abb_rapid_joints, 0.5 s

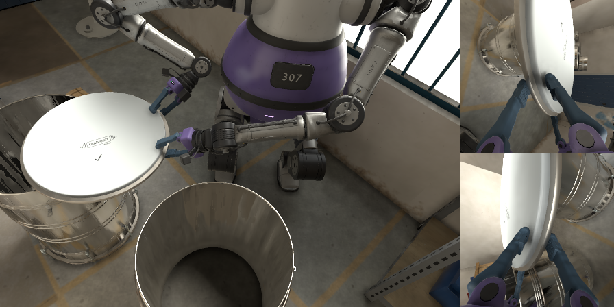R joints -31 67 -61 135 130 106 42, 149 -413 577, 60 -64 -49, -33 36 -87, 29. L joints 48 -19 -96 59 80 -20 57, 307 -355 577, -8 -87 -49, -5 -48 87, 30. Torso joints 25. Camera 863 -157 1305, -61 0 -79, -7 100 6
T_ROB_R: MoveAbsJ [-31.1,67.1,-61.2,135.0,129.6,106.2,42.5], vmax, fine, tool0;
T_ROB_R: g_MoveTo 29.2;
T_ROB_L: MoveAbsJ [48.4,-18.9,-96.2,59.1,80.3,-19.8,57.4], vmax, fine, tool0;
T_ROB_L: g_MoveTo 29.5;
Set_torso [25.3];

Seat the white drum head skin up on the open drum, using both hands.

T_ROB_R: MoveAbsJ [-31.0,68.3,-60.7,135.5,131.6,105.0,43.0], vmax, fine, tool0;
T_ROB_R: g_MoveTo 0.0;
T_ROB_L: MoveAbsJ [49.6,-19.2,-97.7,58.8,80.8,-19.2,59.1], vmax, fine, tool0;
T_ROB_L: g_MoveTo 59.8;
